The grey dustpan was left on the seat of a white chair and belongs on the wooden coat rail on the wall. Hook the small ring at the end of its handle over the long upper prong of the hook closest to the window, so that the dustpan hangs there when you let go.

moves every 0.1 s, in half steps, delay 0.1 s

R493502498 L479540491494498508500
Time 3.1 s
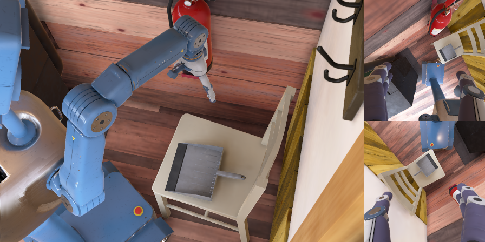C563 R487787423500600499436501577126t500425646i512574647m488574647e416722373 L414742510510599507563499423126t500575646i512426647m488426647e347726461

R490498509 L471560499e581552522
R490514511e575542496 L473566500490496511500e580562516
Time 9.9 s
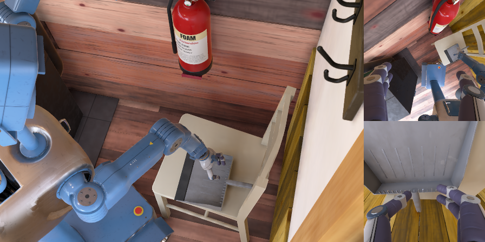C563 R503960420542590488526501597050t500466646i512533647m488532647e451832405 L413767510507600506565500424126t500575646i512426647m488426647e347748460

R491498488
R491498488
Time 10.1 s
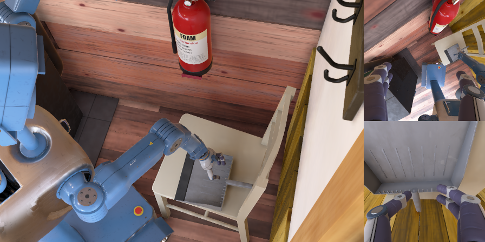C563 R503960420542590488526501597050t500466646i512533647m488532647e451832405 L413767510507600506565500424126t500575646i512426647m488426647e347748460

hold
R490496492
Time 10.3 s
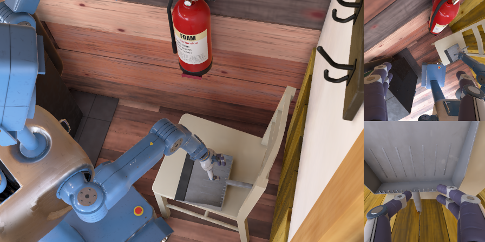C563 R503960419542590488526501597050t500466646i512533647m488532647e451832405 L413767510507600506565500424126t500575646i512426647m488426647e347748460

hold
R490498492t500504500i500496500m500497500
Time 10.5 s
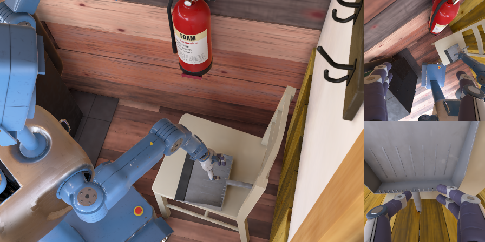C563 R503960419542590488526501597050t500466646i512533647m488532647e451832405 L413767510507600506565500424126t500575646i512426647m488426647e347748460

R498500482t500507499i500495499m500495499
R509500469500502500500t500503500i500497500m500497500
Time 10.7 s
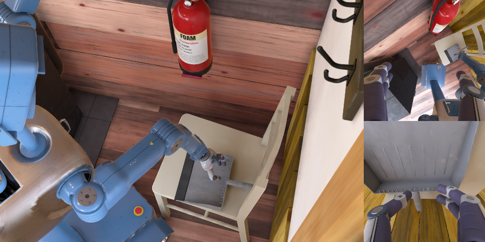C563 R503960419542590488526501597047t500467646i512531647m488531647e451832405 L413767510507600506565500424126t500575646i512426647m488426647e347748460

R518500456t500510498i500493499m500493499
R523504451502504500500t500499500i500500501m500500501
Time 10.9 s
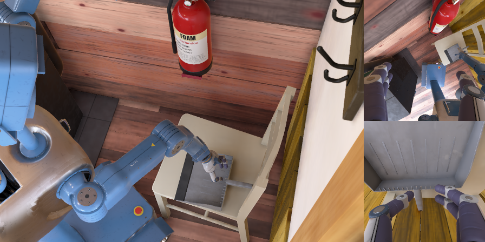C563 R507961415542590488526501597040t500471645i512528646m488528646e454832402 L413767510507600506565500424126t500575646i512426647m488426647e347748460

R522514456
R522524462502506500500t500496501
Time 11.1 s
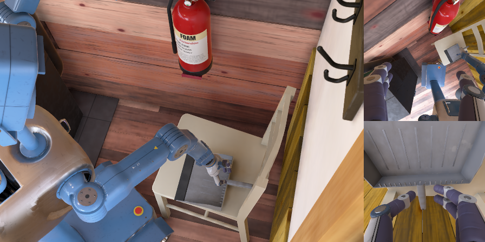C563 R510962412541590488526500597037t500473645i512527646m488527646e455832400 L413767510507600506565500424126t500575646i512426647m488426647e347748460

R511528471m500501500
R504526481501504498500
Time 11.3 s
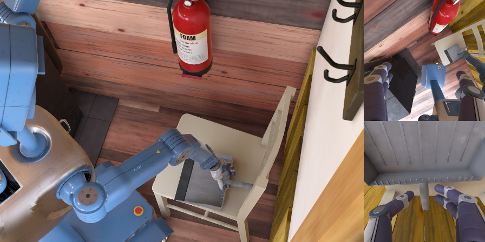C563 R514965409541590488526501596041t500470645i512528647m488529647e457836397 L413767510507600506565500424126t500575646i512426647m488426647e347748460

R497518486
R491510488
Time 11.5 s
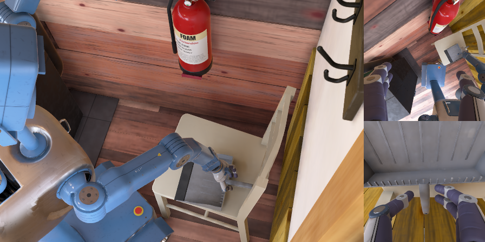C563 R516968409542590488526501597042t500470645i512528647m488529647e457840395 L413767510507600506565500424126t500575646i512426647m488426647e347748460

hold
hold
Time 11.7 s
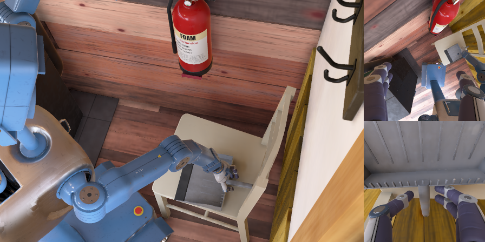C563 R517970409541590488526501597042t500470645i512528647m488529647e457843394 L413767510507600506565500424126t500575646i512426647m488426647e347748460

R483492490
hold
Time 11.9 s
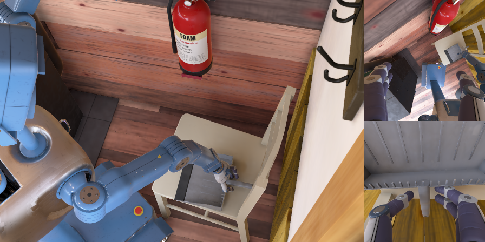C563 R517970409541590488526501597042t500470645i512528647m488529647e457843394 L413767510507600506565500424126t500575646i512426647m488426647e347748460

R483492490501504498500
hold
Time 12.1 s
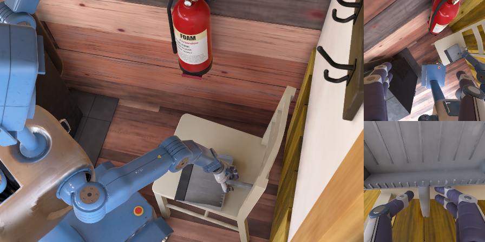C563 R517970409541590488526501597042t500470645i512529647m488529647e457844394 L413767510507600506565500424126t500575646i512426647m488426647e347748460

hold
hold
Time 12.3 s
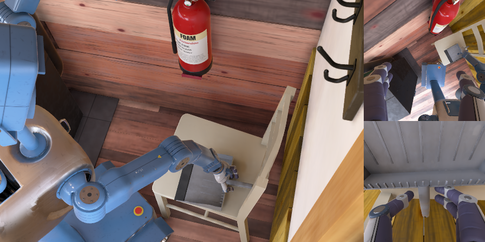C563 R517970409542590488525501597042t500470645i512529647m488529647e457844394 L413767510507600506565500424126t500575646i512426647m488426647e347748460

hold
R487492487
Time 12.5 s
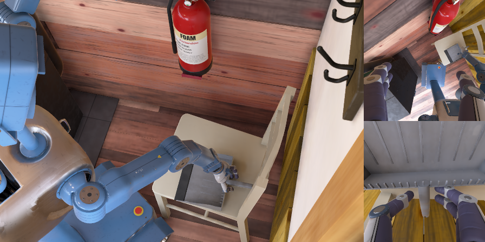C563 R517970409542590488525501597042t500470645i512529647m488529647e457844394 L413767510507600506565500424126t500575646i512426647m488426647e347748460

R488492486503506497500t500505500i500494500m500495500
hold
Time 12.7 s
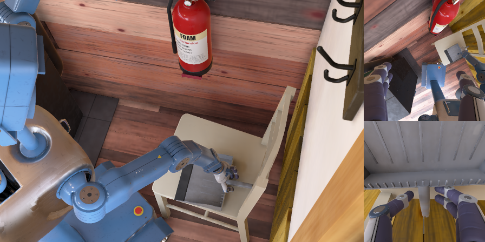C563 R517970408542590488526501597041t500470645i512528647m488529647e457844394 L413767510507600506565500424126t500575646i512426647m488426647e347748460

Rt500505500i500494500m500495500
Rt500505500i500494500m500495500
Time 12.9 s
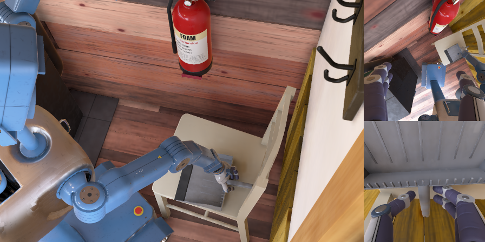C563 R517970408542590489526500597033t500474645i512524647m488525647e457844394 L413767510507600506565500424126t500575646i512426647m488426647e347748460

Rt500505500i500494500m500495500
Rt500505500i500494500m500495500
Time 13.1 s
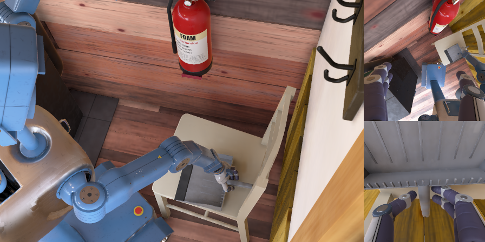C563 R517970408542590489526500597028t500477645i512521647m488523647e457844394 L413767510507600506565500424126t500575646i512426647m488426647e347748460

Rt500505500i500494500m500495500
Rt500505500i500498499m500495500
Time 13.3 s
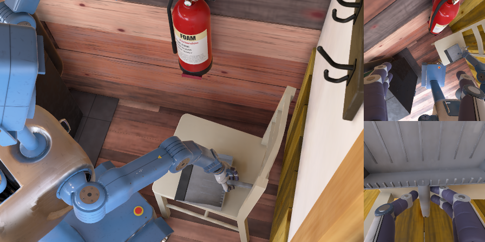C563 R517970408542590489526500597022t500480645i512518647m488520647e457844394 L413767510507600506565500424126t500575646i512426647m488426647e347748460

Rt500505500i500499499m500495500
Rt500501500i500497499m500499500
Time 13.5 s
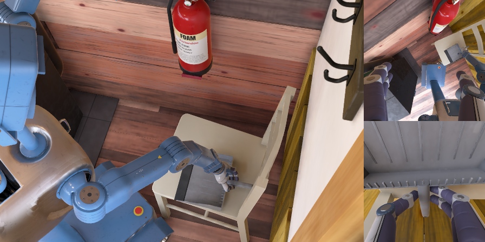C563 R517970408542590489526500597020t500481646i512518647m488518647e457844394 L413767510507600506565500424126t500575646i512426647m488426647e347748460

Rt500512495i500488496m500491496
Rt500522489i500479492m500482492
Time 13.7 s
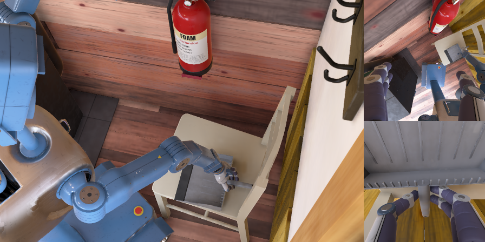C563 R517970408542590489526500597018t500482646i512517647m488517647e457844394 L413767510507600506565500424126t500575646i512426647m488426647e347748460

R483490488501504496500t500530484i500474489m500476489
R479480489500504492500t500529484
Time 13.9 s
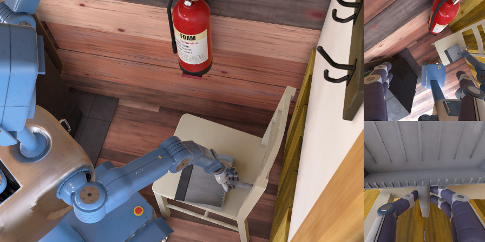C563 R517970408542590489526500597016t500483645i512516647m488516646e457844394 L413767510507600506565500424126t500575646i512426647m488426647e347748460

R475466492499504486500
R474452496495500479500
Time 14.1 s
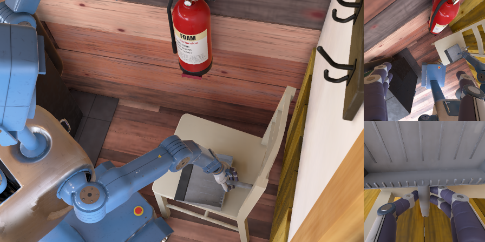C563 R517969408545589488525500597016t500483645i512516647m488516646e457843395 L413767510507600506565500424126t500575646i512426647m488426647e347748460

R471444499493502473500
R467436502492502469500
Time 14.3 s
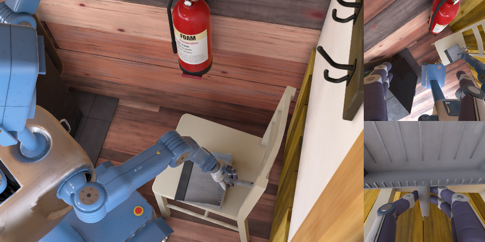C563 R516964409552584487524499597016t500483645i512516647m488516646e456839397 L413767510507600506565500424126t500575646i512426647m488426647e347748460

R466430504492500465500
R466430506491500463500
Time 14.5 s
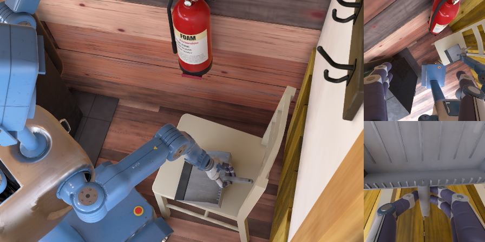C563 R513957409562577485525499597016t500483645i512516647m488516646e454834401 L413767510507600506565500424126t500575646i512426647m488426647e347748460

R469432508489500464500
R469434509489502464500
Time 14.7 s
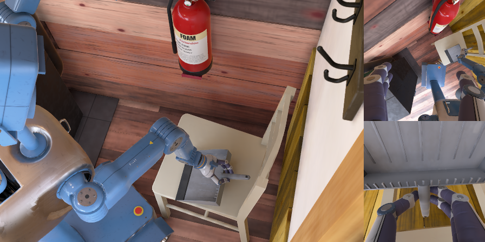C563 R511949410572568483524498597016t500483645i512516647m488516646e451830405 L413767510507600506565500424126t500575646i512426647m488426647e347748460

R469436508491502463500
R469426508492498465500
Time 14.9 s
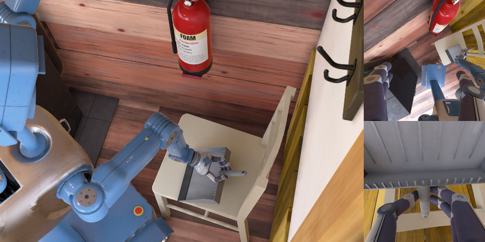C563 R508942411580557481524499597016t500483645i512516647m488516646e447829409 L413767510507600506565500424126t500575646i512426647m488426647e347748460

R475414508494494468500
R489408507504486474500
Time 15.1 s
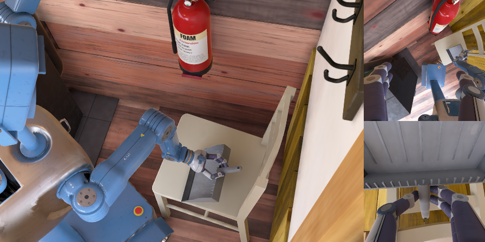C563 R506934411587546481522498597016t500483645i512516647m488516646e443827413 L413767510507600506565500424126t500575646i512426647m488426647e347748460

R499412506511480479500
R502424508513478485500
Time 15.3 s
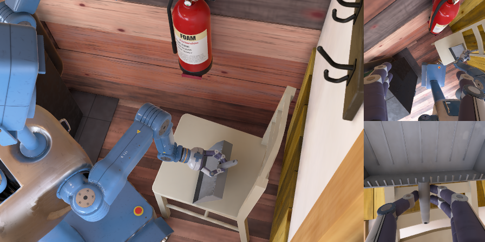C563 R506924412591538487516494599016t500483645i512516648m488516646e440822415 L413767510507600506565500424126t500575646i512426647m488426647e347748460

R502438508511480487500
R500454508510484489500
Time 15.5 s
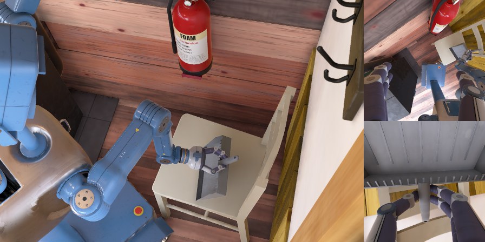C563 R507916412594534497507489599016t500483645i512516648m488516646e440816415 L413767510507600506565500424126t500575646i512426647m488426647e347748460

R496468509509488494500
R496484507
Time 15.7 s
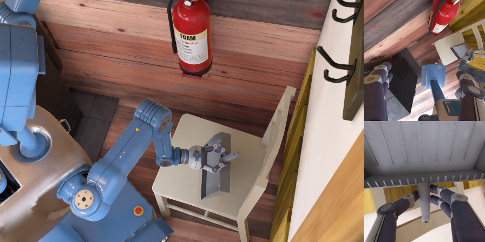C563 R507912413595530503501486599016t500483645i512516648m488516646e441813414 L413767510507600506565500424126t500575646i512426647m488426647e347748460

R495494503
R494498501500500500500
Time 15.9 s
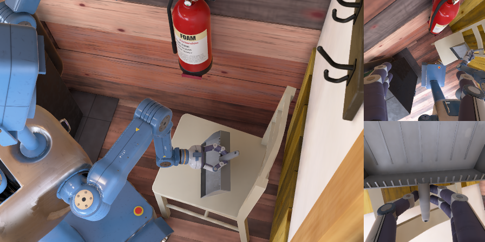C563 R507910414596529505500485599016t500483645i512516648m488516646e442812414 L413767510507600506565500424126t500575646i512426647m488426647e347748460

hold
R493500504i500475487
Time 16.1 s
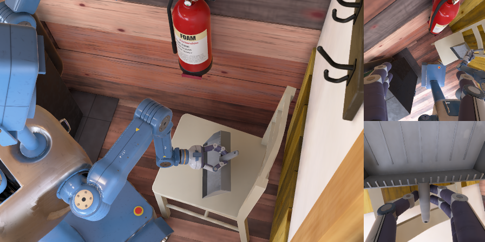C563 R507910413596529505499485599016t500483645i512516648m488516646e442812413 L413767510507600506565500424126t500575646i512426647m488426647e347748460

hold
R493492504e542504469 L480526495e579536514
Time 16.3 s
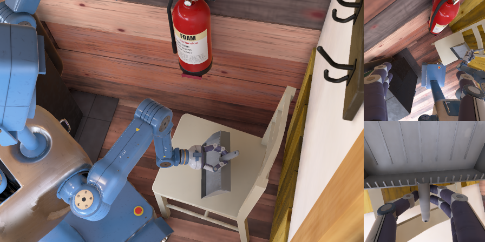C563 R507910413596529505499485599015t500483645i512516647m488516646e442812413 L413767510507600506565500424126t500575646i512426647m488426647e347748460

R493478504e542490469 L480512495e579522514
R493464504e542476469 L480496495e577508512
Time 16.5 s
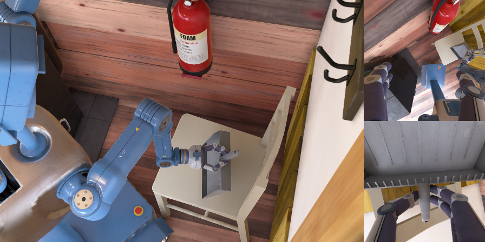C563 R507909414596529505499485599015t500483645i512516647m488516646e442812414 L413766510506600505565500424126t500575646i512426647m488426647e347748460

R492452502e542464469 L480484493e582502515
R492444502e542456469 L478474493e590512524
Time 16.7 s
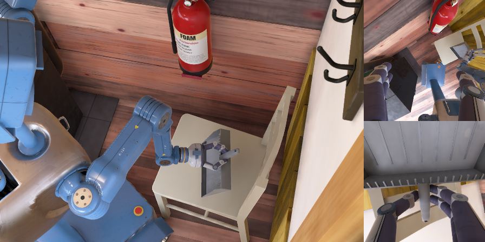C563 R507905414596529505499485599015t500483645i512516647m488516646e441808414 L413762510507600505565500424126t500575646i512426647m488426647e347744460

R493446504e542458469 L480480493e590510524
R493458504e546468468 L480496495e582506517
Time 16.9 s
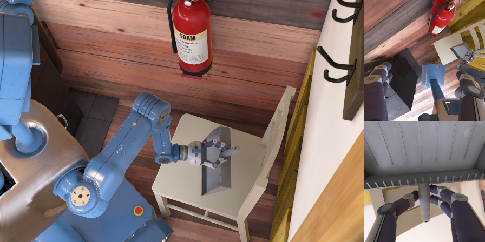C563 R508899413596528505499485599015t500483645i512516647m488516646e441802414 L413755510507600506565500424126t500575646i512426647m488426647e348740461

R493460504e545472466 L478500493e579504514
R493460504e545470466 L477498491e580508516
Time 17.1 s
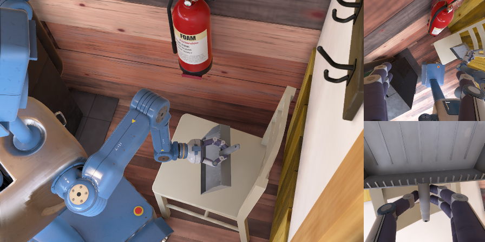C563 R508895413596529505499485599015t500483645i512516647m488516646e441797414 L413751510507600506565500424126t500575646i512426647m488426647e348736461

R491460504e547472466 L475500492492498508500e582508515
R491460504e547470466 L475502492e581504513
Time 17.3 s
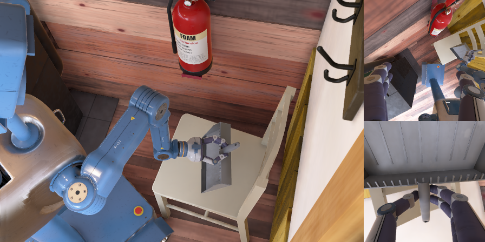C563 R507889413596529505499485599015t500483645i512516647m488516646e440791414 L413745510507600506565500424126t500575646i512426647m488426647e348730462

R493458504e549470465 L478500493e581502513
R493460504e549470465 L477500491e581504513
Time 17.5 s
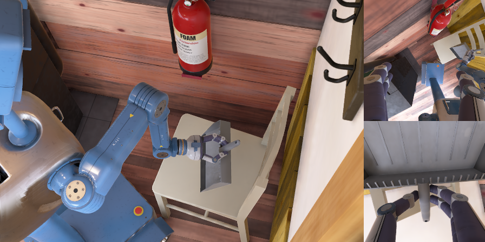C563 R507885413596529505499485599015t500483645i512516647m488516646e440787414 L413741510507600505565500424126t500575646i512426647m488426647e348725461

R493462504e551474465 L477506491e579500510
R491476504e551486465 L475518492e573498505
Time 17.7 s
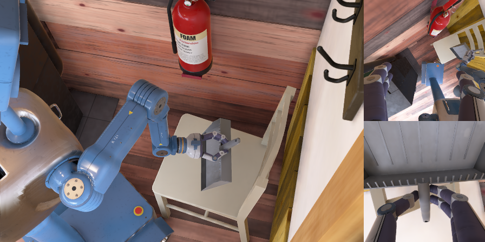C563 R508882413596529505499485599015t500483645i512516647m488516646e440785414 L413738510507600506565499424126t500575646i512426647m488426647e348723461

R491490504 Le576518508
hold
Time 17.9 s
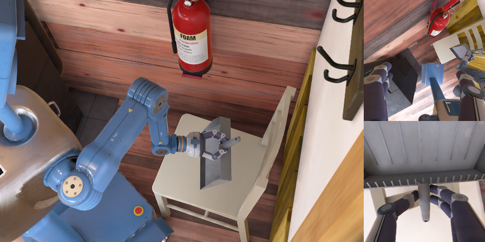C563 R507880413596529505499485599015t500483645i512516647m488516646e441782414 L413736510508600506565500424126t500575646i512426647m488426647e346718460

hold
hold
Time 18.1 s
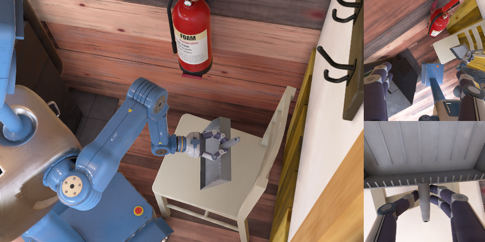C563 R507880413596528505499485599015t500483645i512516647m488516646e441782414 L413736510508600506565500424126t500575646i512426647m488426647e346717460

R493498504
R491492504502498501500 L477540491
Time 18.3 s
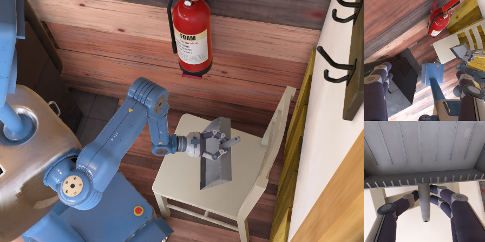C563 R508880414596529505499485599015t500483645i512516647m488516646e441782414 L413736510507600506565500424126t500575646i512426647m488426647e346717460

R490474511508492498500
R490454517513484493500
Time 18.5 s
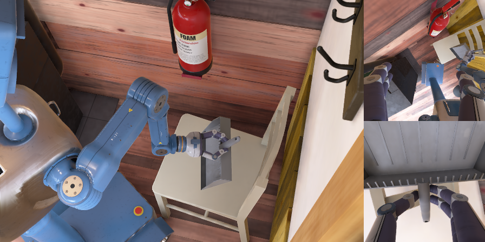C563 R507879414596528506498484599015t500483645i512516647m488516646e441781414 L413736510508600506565500424126t500575646i512426647m488426647e346717460

R489434521516478488500
R490422525519474485500
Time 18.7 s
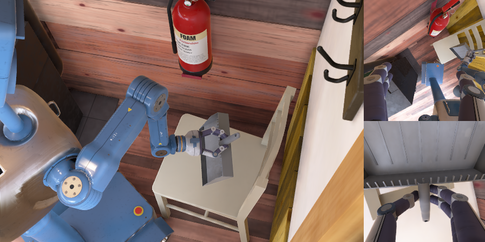C563 R507871416596522517488479597015t500483645i512515647m488516646e441776413 L413736510508600506565500424126t500575646i512426647m488426647e346717460

R489416529521472483500
R487416530521470483500
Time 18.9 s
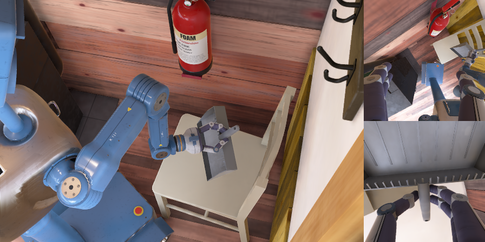C563 R507864418595517526479474594015t500483645i512515647m488516646e442774412 L413736510508600506565500424126t500575646i512426647m488426647e346717460

R489418529521470485500
R489414531521470483500
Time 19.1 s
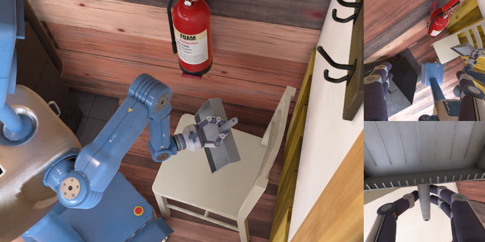C563 R506855421593509537467470590015t500483645i512515647m488516646e444770410 L413736510508600506565499424126t500575646i512426647m488426647e346717460

R490412533522470482500
R490410533522470482500
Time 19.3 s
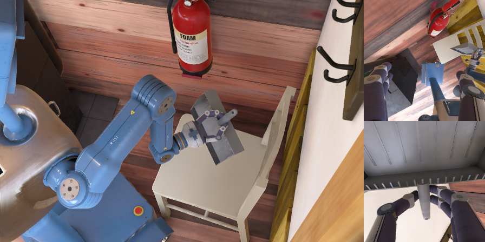C563 R506846424588500547455466583015t500483645i512515647m488516646e447766406 L413736510508600506565500424126t500575646i512426647m488426647e346717460

R491408531522472482500
R492404529522472482500
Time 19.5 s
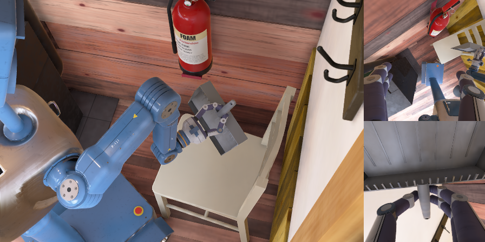C563 R506833428581488558442463573015t500483645i512515647m488516646e452759397 L413736510507600506565499424126t500575646i512426647m488426647e346717460

R494404526525472484500
R495402522527472483500
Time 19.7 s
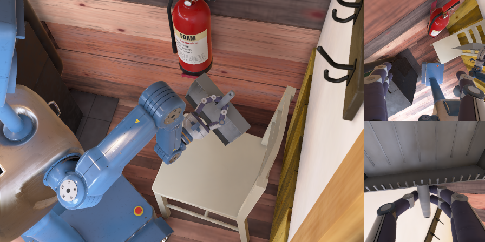C563 R506823430574478564433462564016t500483645i512515646m488516646e455754390 L413736510508600506565499424126t500575646i512426647m488426647e346717460

R496396519529474483500
R497398515527474485500
